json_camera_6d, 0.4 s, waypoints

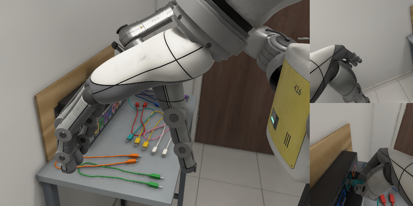R -156 -111 1165, -57 63 53, 29 -45 85, 3, tips 16 36 134, 17 62 135, 7 49 67, -11 47 60. L -24 55 302, -3 89 46, 100 7 -6, 104, tips 9 10 133, 25 -112 135, 6 -113 135, -11 -113 131. Base. Camera 585, 4 -89 -46
{"right": {"position": [-0.156, -0.111, 1.165], "rotation": [-0.769, -0.635, -0.074, 0.287, -0.447, 0.847], "gripper": 0.003, "thumb": [0.016, 0.036, 0.134], "index": [0.017, 0.062, 0.135], "middle": [0.007, 0.049, 0.067], "ring": [-0.011, 0.047, 0.060]}, "left": {"position": [-0.024, 0.055, 0.302], "rotation": [0.086, -0.452, 0.888, 0.996, 0.070, -0.061], "gripper": 0.104, "thumb": [0.009, 0.010, 0.133], "index": [0.025, -0.112, 0.135], "middle": [0.006, -0.113, 0.135], "ring": [-0.011, -0.113, 0.131]}, "base": [0.000, 0.000, 0.000]}

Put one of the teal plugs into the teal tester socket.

{"right": {"position": [-0.166, -0.111, 1.167], "rotation": [-0.767, -0.637, -0.076, 0.288, -0.446, 0.847], "gripper": 0.000, "thumb": [0.021, 0.064, 0.121], "index": [0.023, 0.034, 0.121], "middle": [0.007, 0.049, 0.067], "ring": [-0.011, 0.046, 0.060]}, "left": {"position": [-0.025, 0.056, 0.301], "rotation": [0.087, -0.452, 0.888, 0.996, 0.071, -0.061], "gripper": 0.104, "thumb": [0.009, 0.010, 0.133], "index": [0.025, -0.112, 0.135], "middle": [0.006, -0.113, 0.135], "ring": [-0.011, -0.113, 0.131]}, "base": [0.000, 0.000, -0.001]}
